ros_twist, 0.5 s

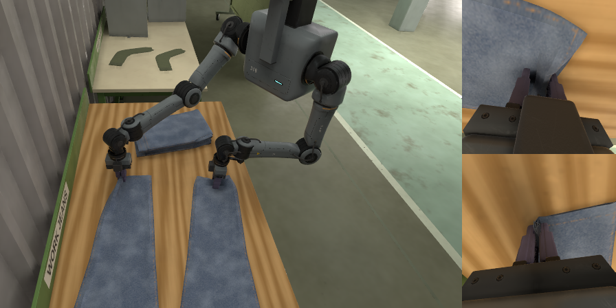R 643 -243 815, -2 3 -100, -78 62 3, 10. L 347 26 815, 7 -5 -100, -62 -78 0, 31. Base. Camera 1071 694 1810, -59 -49 -64, -71 70 12

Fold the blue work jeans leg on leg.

right_twist: {linear: {x: -0.005, y: 0.004, z: -0.001}, angular: {x: 0.00, y: 0.01, z: 0.00}}
right_gripper: {position: 0.005}
left_twist: {linear: {x: 0.003, y: 0.006, z: 0.000}, angular: {x: 0.00, y: 0.00, z: 0.00}}
left_gripper: {position: 0.009}
cmd_vel: {linear: {x: 0.000, y: 0.000}, angular: {z: 0.000}}
